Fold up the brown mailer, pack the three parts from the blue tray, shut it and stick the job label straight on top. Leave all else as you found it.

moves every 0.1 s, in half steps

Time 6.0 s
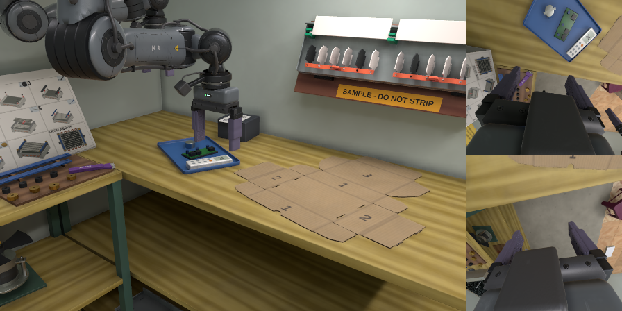C520 R489580486500600500578500437094e443518421 L442557584500600500578500437094e372515528

L500500500500500500489
L494506494
L484514487500500500478
L468526476
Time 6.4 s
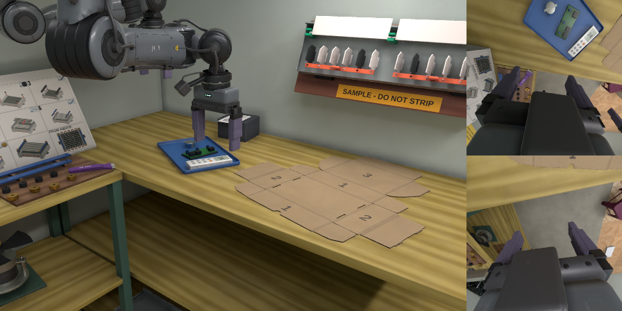C520 R489580486500600500578500437094e443518421 L440559582500600500578500437094e371515527

L451540465500500500467
L442548455
L437552453500500500468
L439552453
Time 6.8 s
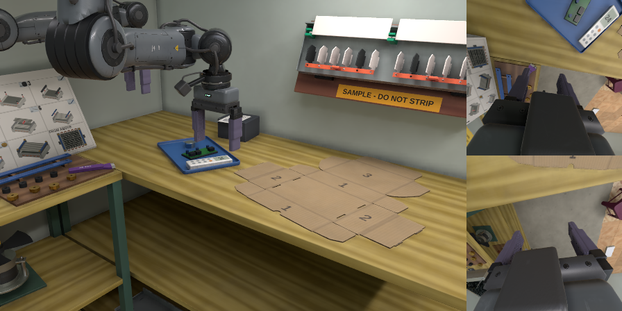C520 R489580486500600500578500437094e443518421 L427570573500600500578500437054e358518517

L440550454
L450540462
L466528475
L483516486
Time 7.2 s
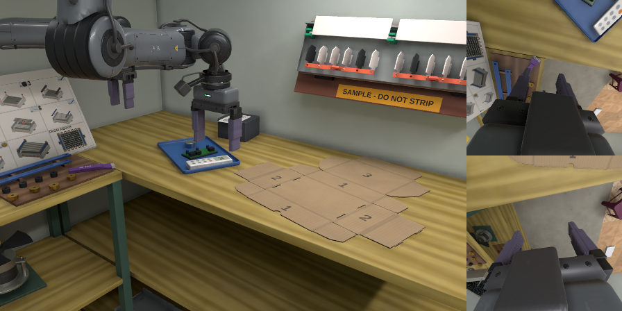C520 R489580486500600500578500437094e443518421 L417578565500600500578500437054e348519508

L494506494
hold
hold
R500498500 L500498500
R500490500e500490500 L500490500e500490500
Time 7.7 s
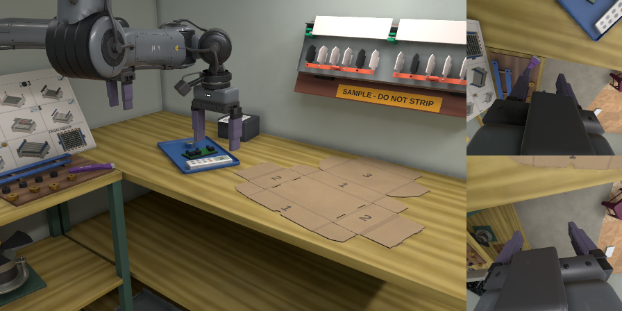C520 R489580486500600500578500437094e443518421 L417578565500600500578500437054e347518507

R500480500e497478501 L500478500e502478501
R500476500e496474503 L502476501e502474501
R500486500e497484501 L500486500e502484501
Re500496500 L500496500
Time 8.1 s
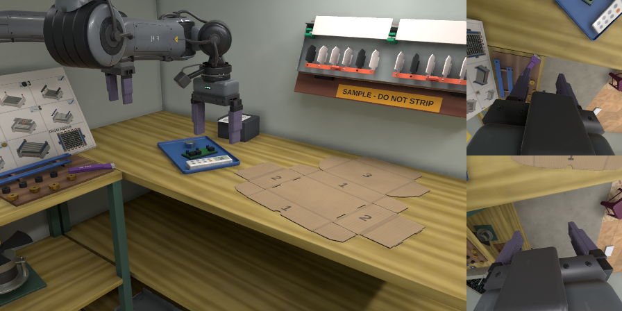C520 R489576486500600500578500437094e443513421 L417574565500600500578500437054e347514507

hold
hold
hold
hold
B502498498
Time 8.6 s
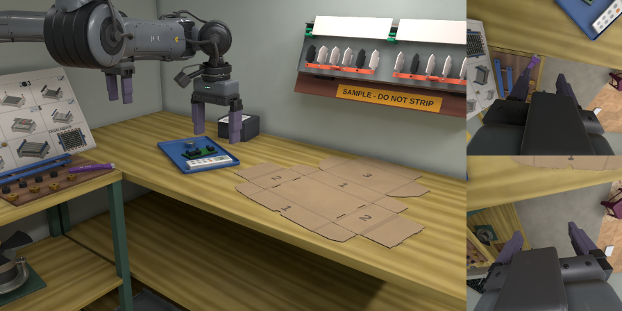C520 R489576486500600500578500437094e443513421 L417574565500600500578500437054e347514507

B508493494
B516487490
B523480485
B529474480
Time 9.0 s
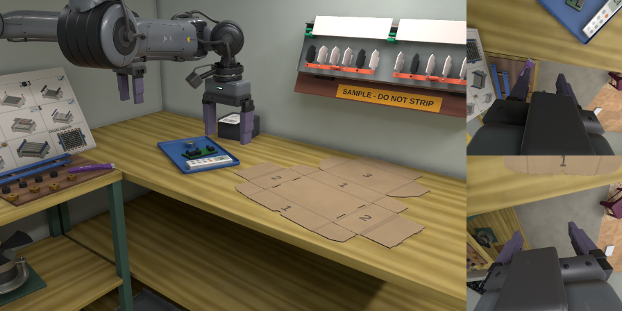C520 R496576485500600500576500436094e450513421 L425574566500600500576500435054e357514510

B534469475
B539465472
B544461470
B547458468
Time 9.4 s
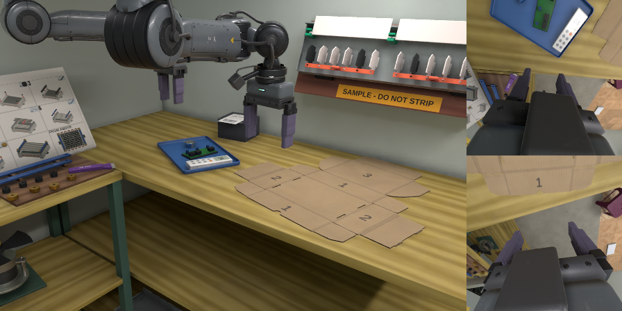C520 R518576480500600500571500430094e469513419 L454574566500600500571500430054e383514516

B548456466
B549455465
B549455465
B548456466
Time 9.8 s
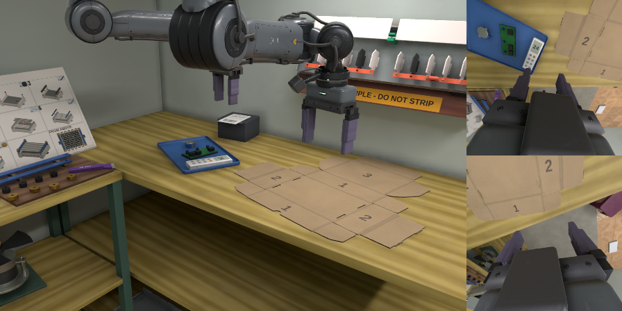C520 R552576469500600500562500422094e493513415 L499574562500600500562500422054e418514521

B546458467
B543461469
B539465472
B534469476
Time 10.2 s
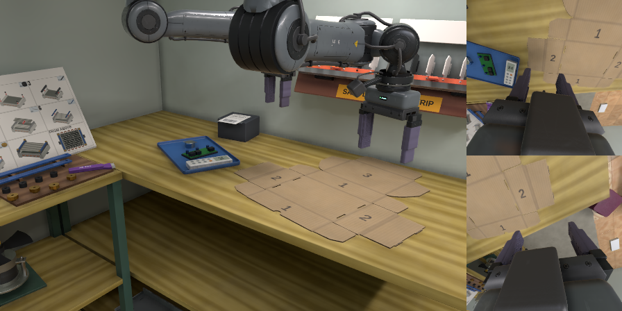C520 R578576458500600500554500416094e513513410 L534574555500600500554500416054e450514522

B529474480
B522480484
B516486489
B509493494
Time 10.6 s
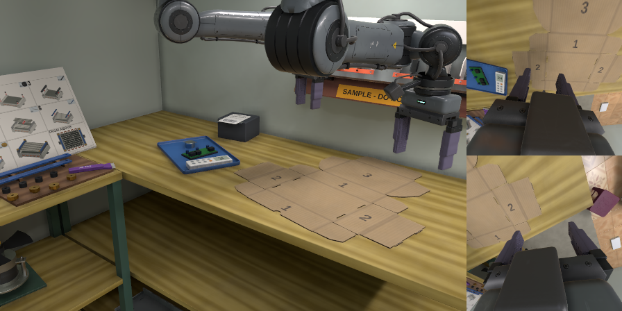C520 R592576450500600500550500413094e524513406 L553574550500600500550500413054e466514521

hold
hold
hold
hold
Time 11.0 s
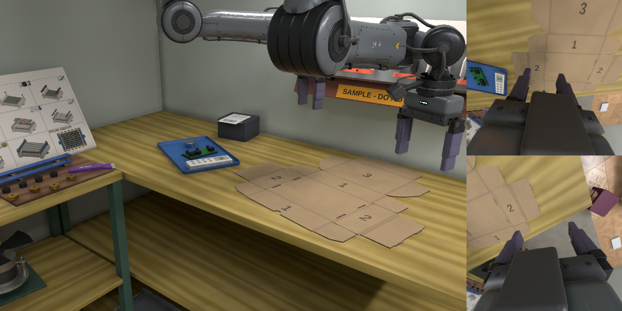C520 R592576450500600500550500413094e525513406 L553574550500600500550500413054e467514521

hold
hold
hold
L493508501502498501500
L474528502506496501500
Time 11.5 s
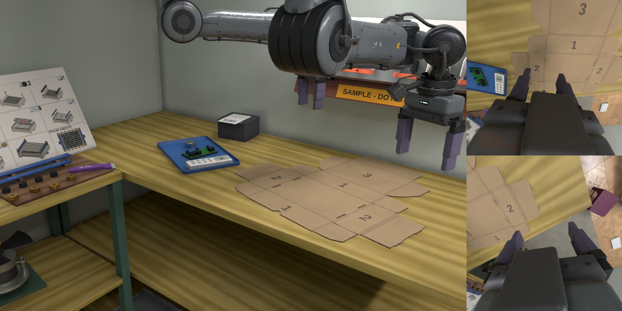C520 R592576450500600500550500413094e525513406 L553574550500600500550501413054e467514522

L447556506511494501500
L417580503512492502500e424488527
L390596493511490501500e406478536
L369600482506490501500e400468539
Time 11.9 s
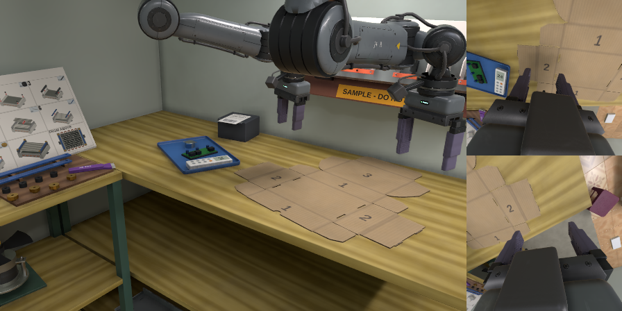C520 R592576450500600500550500413094e525513406 L539588550498600508554508416054e451511528

L359592472502490501500e404462539
L359576467497490501500e414460538
L372558468493492501500e430462533
L409536474493494501500e455470521
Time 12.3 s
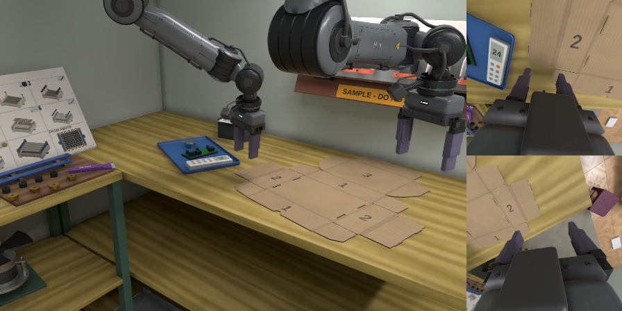C520 R592576450500600500550500413094e525513405 L505608543496600508561508421054e432503537

L451518485495498502500e478484511
L485506494497500501500
hold
hold
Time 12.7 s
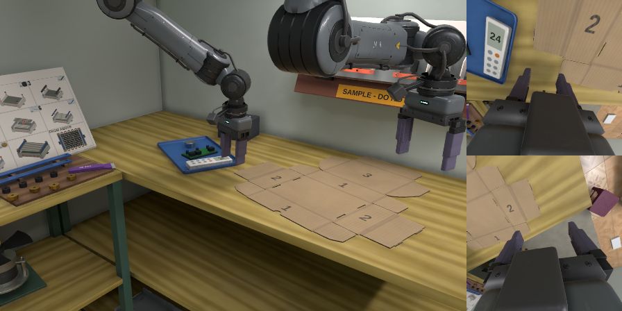C520 R592576450500600500550500413094e525513406 L499610541496600505562507422054e429501538

hold
R504500502498500499500
R509502505497498496500
R515502506497498494500
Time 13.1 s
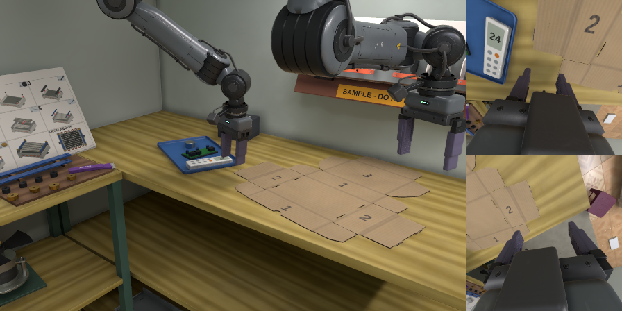C520 R593576450502600499550498414094e526513405 L499610541496600505562507422054e430501538

R519502510495498493500e512500491
R526504514494496490500e515498485
R531504519494494486500e520498488
R533506527493494483500e526498485
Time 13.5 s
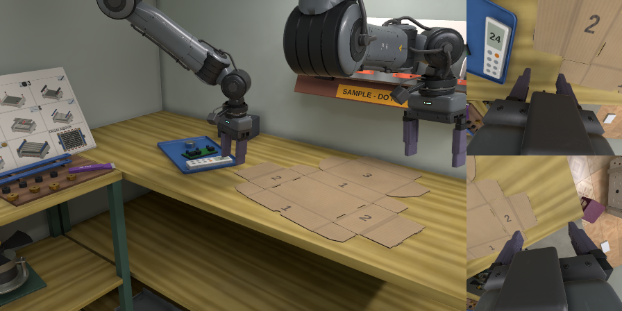C520 R599577454511599494553489416094e530513403 L499610541496600505562507422054e430501538

R534508534496494482500e530498482
R531510539499492481500e530498482
R524512545501492480500e531496480
R516516547503490481500e534494480
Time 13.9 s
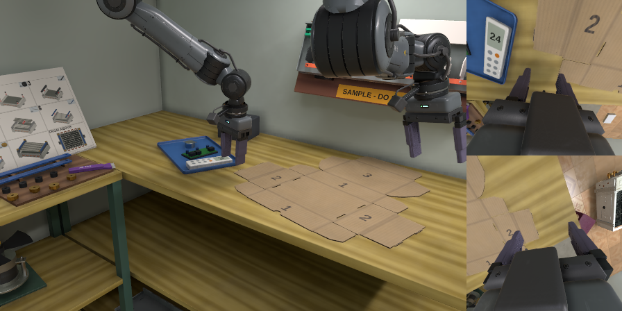C520 R605579462524597493554480418094e538513399 L499610541496600505562507422054e429501538

R506524548506490485500e534492480
R493530546511490488500e535490478
R481536540513488493500e534490475
R466542529512488499500e534488475
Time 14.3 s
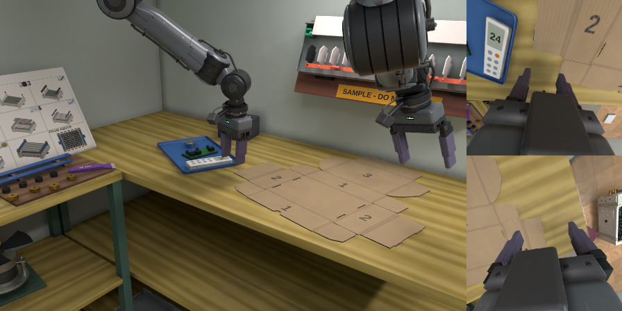C520 R604586472533594501559480422094e547511394 L499610541496600505562507422054e430501538

R457546518512490504500e536486476
R446550503509492509500e535486478
R439552487506496514500e532486479
R437552473504498518500e530484478
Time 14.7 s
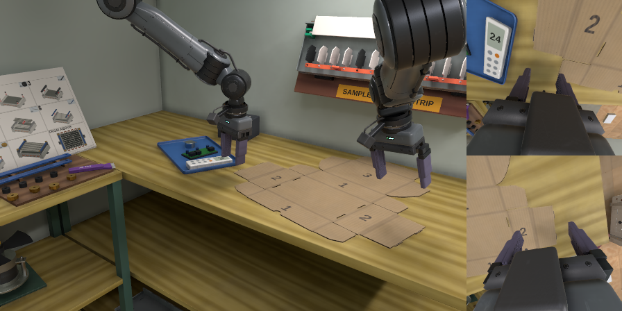C520 R593597473528596508564488424094e555507389 L499610541496600505562507422054e430501538

R439548458500498521500e527484478
R440544447496500520500e527484480
R443538442493504521500e523486483
R452530442491506520500e519488485
